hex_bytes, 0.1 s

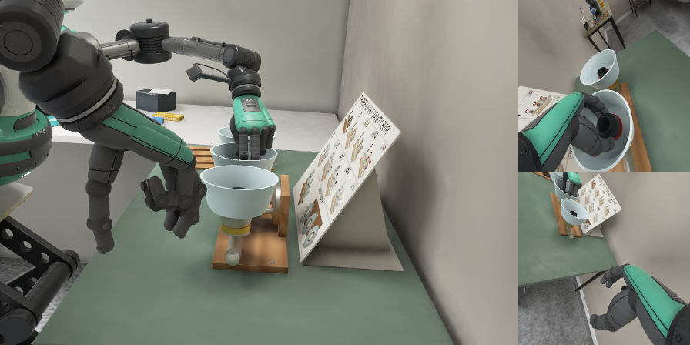R -100 225 506, 1 100 -1, 75 0 66, 62, tips 14 8 124, 23 85 125, 6 85 126, -10 40 66, -22 39 60. L -12 325 1064, 0 100 0, -28 0 96, 43, tips 14 -18 125, 24 -76 126, 6 -75 125, -10 -43 56, -22 -41 51. Base. Camera 457, 2 30 95, 100 -6 0

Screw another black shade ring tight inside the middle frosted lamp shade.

8008008008008008005B28008008008008008008008008008008008008008008008068008027F8801A7AB60800800800800800800800800800800800800800800800800800800
